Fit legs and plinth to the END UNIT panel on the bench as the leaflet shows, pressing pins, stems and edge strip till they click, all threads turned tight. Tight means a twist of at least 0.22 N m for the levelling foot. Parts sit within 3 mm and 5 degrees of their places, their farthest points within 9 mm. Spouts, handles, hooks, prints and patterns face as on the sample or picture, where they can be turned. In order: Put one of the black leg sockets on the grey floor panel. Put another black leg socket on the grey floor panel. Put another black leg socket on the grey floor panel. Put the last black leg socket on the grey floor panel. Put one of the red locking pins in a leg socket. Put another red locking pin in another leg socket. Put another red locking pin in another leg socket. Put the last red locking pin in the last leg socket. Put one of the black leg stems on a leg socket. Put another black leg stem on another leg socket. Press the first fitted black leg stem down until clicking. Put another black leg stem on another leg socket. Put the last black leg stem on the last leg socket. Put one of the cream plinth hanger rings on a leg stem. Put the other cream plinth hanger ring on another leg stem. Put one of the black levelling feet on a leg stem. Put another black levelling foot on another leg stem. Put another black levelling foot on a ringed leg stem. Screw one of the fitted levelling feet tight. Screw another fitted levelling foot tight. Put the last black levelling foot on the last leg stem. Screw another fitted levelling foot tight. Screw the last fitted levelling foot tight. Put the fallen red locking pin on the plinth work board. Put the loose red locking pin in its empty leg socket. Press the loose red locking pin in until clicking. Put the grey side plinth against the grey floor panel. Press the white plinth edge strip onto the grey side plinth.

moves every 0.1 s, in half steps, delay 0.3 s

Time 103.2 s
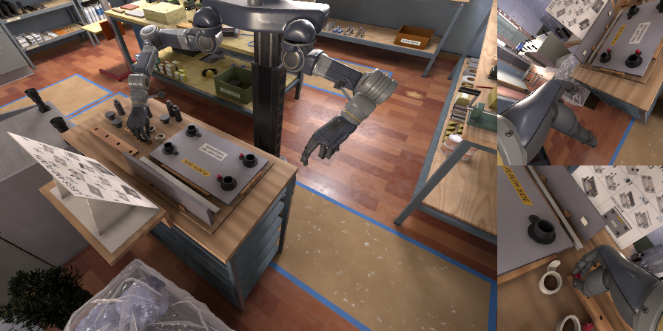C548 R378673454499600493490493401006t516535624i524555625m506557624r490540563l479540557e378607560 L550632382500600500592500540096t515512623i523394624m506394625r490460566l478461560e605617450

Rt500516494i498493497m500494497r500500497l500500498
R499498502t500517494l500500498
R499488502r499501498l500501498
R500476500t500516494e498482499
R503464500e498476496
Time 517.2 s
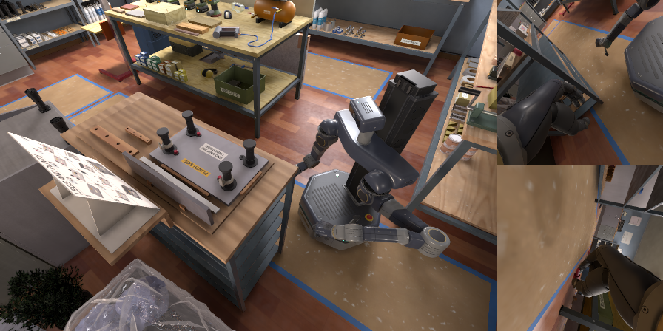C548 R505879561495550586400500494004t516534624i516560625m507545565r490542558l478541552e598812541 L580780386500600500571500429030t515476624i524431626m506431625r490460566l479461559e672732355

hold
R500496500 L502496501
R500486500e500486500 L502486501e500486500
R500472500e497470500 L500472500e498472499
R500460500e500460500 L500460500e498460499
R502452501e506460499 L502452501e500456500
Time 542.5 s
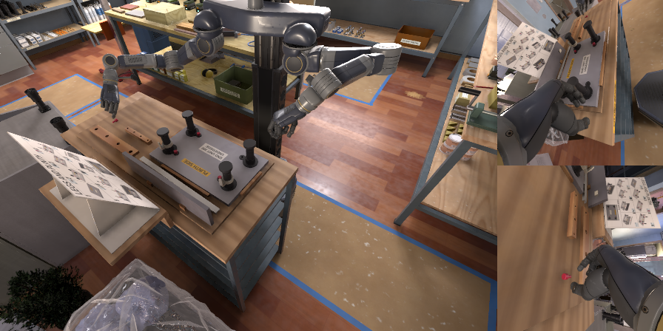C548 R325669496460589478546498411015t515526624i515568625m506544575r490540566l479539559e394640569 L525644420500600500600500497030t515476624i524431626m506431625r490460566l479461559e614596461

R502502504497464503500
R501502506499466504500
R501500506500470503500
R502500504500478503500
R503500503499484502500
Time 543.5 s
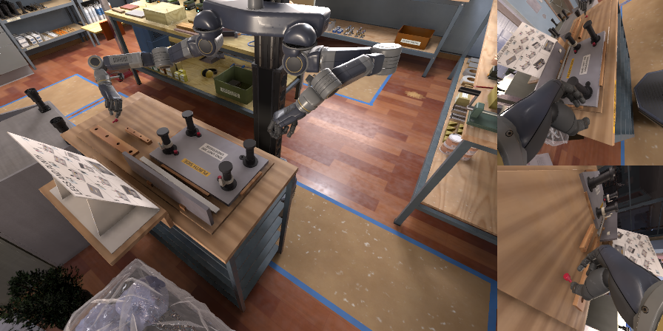C548 R325670497473587458584500445015t515526624i515568625m506544575r490540566l479539559e384631559 L525644420500600500600500497030t515476624i524431626m506431625r490460566l479461559e614596461

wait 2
R502500501497500503500t500501500i500501500
R502502501492500506500t500505499i500496499m500500498r500500499l500501499
R503506503485500511500t500501500i500498500m500500499r500500501l500501500
R502510504480500515500t500503500r500501500
R502514504474500515500t500506499i500496499m500500497r500500498l501500498
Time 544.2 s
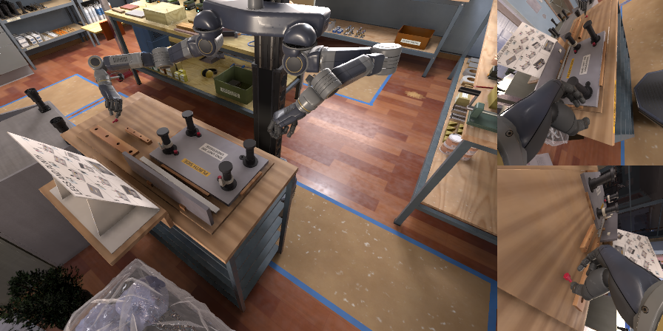C548 R325671497472586457584500446015t515526624i515568625m506544575r490540566l479539559e384631559 L525644420500600500600500497030t515476624i524431626m506431625r490460566l479461559e614596461

R500514503473500517500t500501500i500499500m500500501r500500499l501500500
R500512503477500515500t500497501i500501501r500500501e527530515
R503508503483500512500e519522511
R503510503489500507500t500497500r500500501e512514505
R503512500
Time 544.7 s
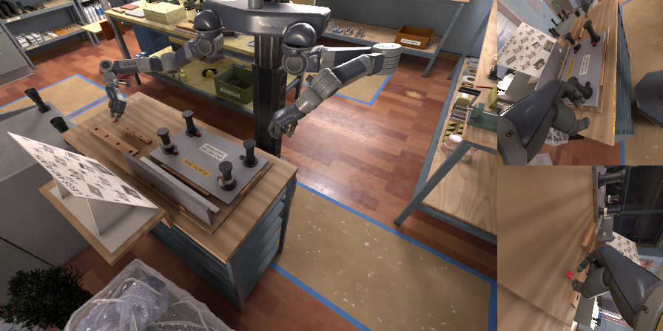C548 R325674497461570440584500446008t515531624i515565625m507544573r490540565l479539558e391640563 L525644420500600500600500497030t515476624i524431626m506431625r490460566l479461559e614596461

R502514501
R502512501
R500508500
R502504501
R502500501
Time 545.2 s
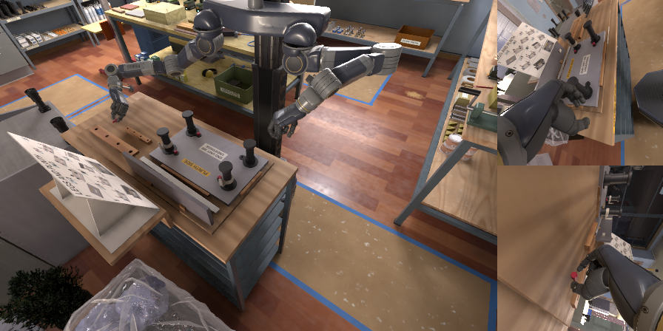C548 R325677497459564436584500446013t515527624i515567626m507544574r490540566l479539559e394644565 L525644420500600500600500497030t515476624i524431626m506431625r490460566l479461559e614596461

hold
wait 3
R503496500
hold
hold
hold
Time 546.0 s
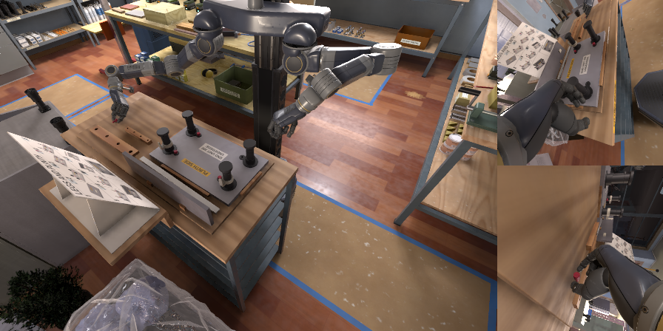C548 R325678497459565436584500446013t515527624i515567626m507544574r490540566l479539559e394644564 L525644420500600500600500497030t515476624i524431626m506431625r490460566l479461559e614596461

R502498504
R502496504t500504500i500495500
R503496503t500505500i500494500
R503498503i500494499
Rt500504500i501494499
Rt500503500i501495500
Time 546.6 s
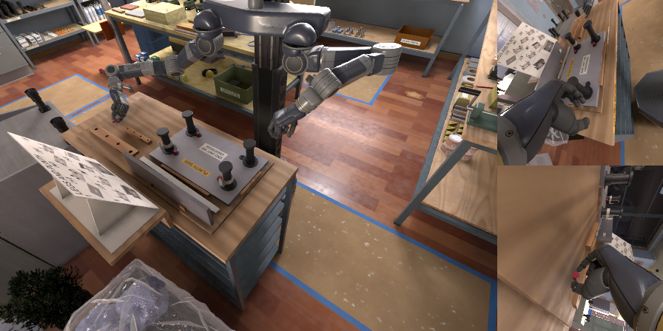C548 R325677497459565436584500446010t515529624i515564626m507544574r490540566l479539559e394644564 L525644420500600500600500497030t515476624i524431626m506431625r490460566l479461559e614596461

Rt500503500i500498500
Rt500502499i500498499
Rt501506498i501494497m500500498r500500498l500500498
Rt501509497i502491497m500500497r500500497
Rm500500497r500500497l500500497
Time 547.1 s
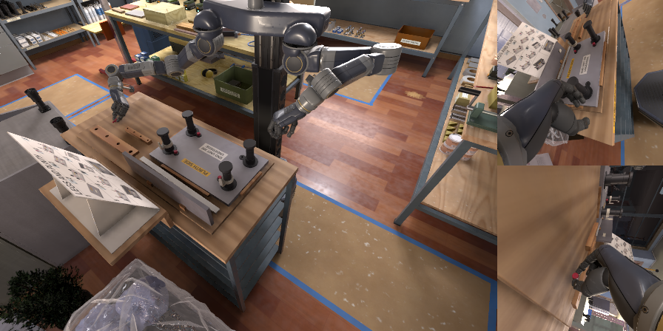C548 R325677497459565436584500446004t515533624i516559626m507544574r490540566l479539559e394644565 L525644420500600500600500497030t515476624i524431626m506431625r490460566l479461559e614596461

Rt501509497i501491497m500500497r500500497
Rm500500497r500500497l501501498
Rm500500497r500500497l501501498
Rm500500497r500500497l500501498
hold
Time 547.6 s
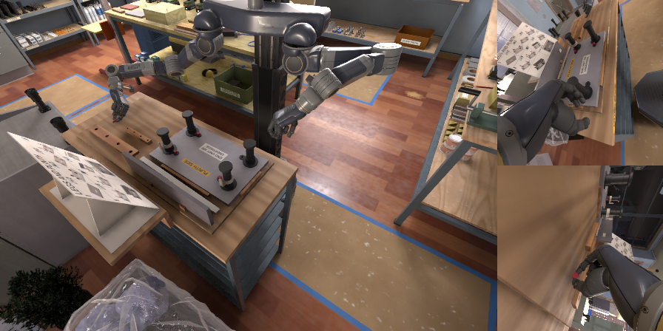C548 R325677497459565436584500446002t515534624i516558625m507544570r490540562l479540556e394644565 L525644420500600500600500497030t515476624i524431626m506431625r490460566l479461559e614596461

R502498501t501509498m500500497r500501497l500500498
R502490501
R502480501m500500497l500501498
R502474501
R502474501i501490497m500501498r499501499l500501499
R502476501
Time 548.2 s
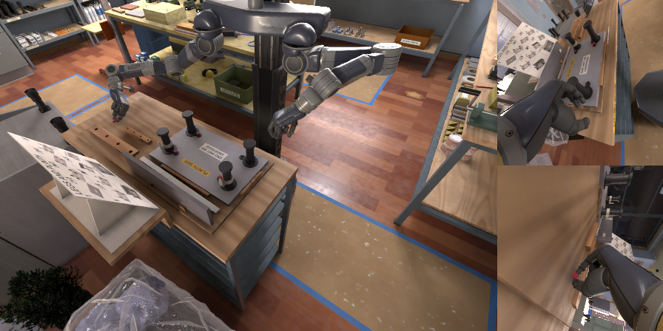C548 R325677497459565436584500446002t515534624i516558625m507544566r490541558l479541553e394644565 L525644420500600500600500497030t515476624i524431626m506431625r490460566l479461559e614596461

R502482501
R502488501499500502500r500502499
R502492501
hold
hold
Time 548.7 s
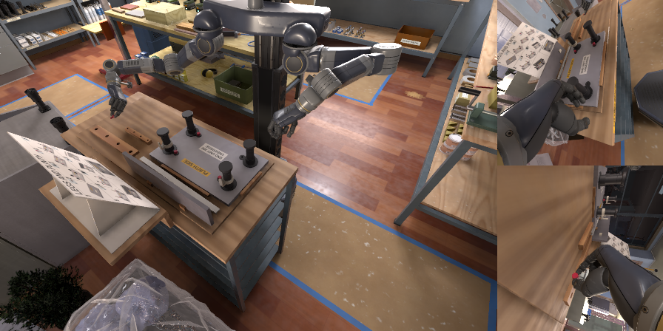C548 R325671498459565436584500446002t515534624i516557625m507545563r490542556l478542551e393643565 L525644420500600500600500497030t515476624i524431626m506431625r490460566l479461559e614596461

hold
R507496498503504497500i501492497
R511494496505508494500
R518492491509514492500
R525488489513518487500t501508498i501493498e513504519
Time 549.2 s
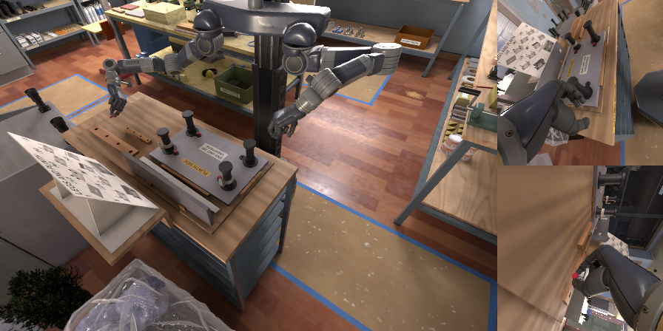C548 R325670497458564436584500446002t515534624i516557625m507545563r490543556l478542551e394643566 L525644420500600500600500497030t515476624i524431626m506431625r490460566l479461559e614596461

R529486487516522484500e512500520
R530484486518526484500t501507498e509498518
R531484484517528483500e507496514
R533484486517526483500
R533486486514526480500
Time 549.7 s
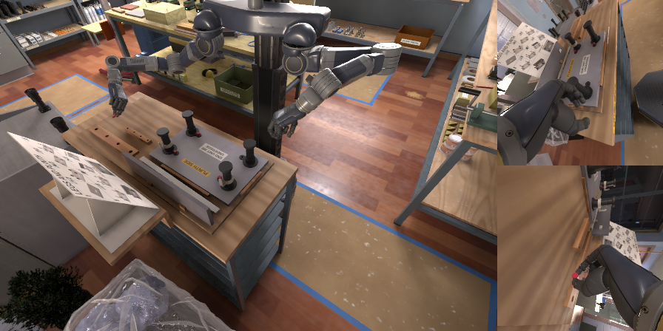C548 R331668495456576451574499432002t515534624i516558625m507545563r490543556l478542551e396644569 L525644420500600500600500497030t515476624i524431626m506431625r490460566l479461559e614596461

R534486484511526478500
R538484485506524477500
R541482485503524474500
R541482485502526473500
R541482485502526473500e501496506
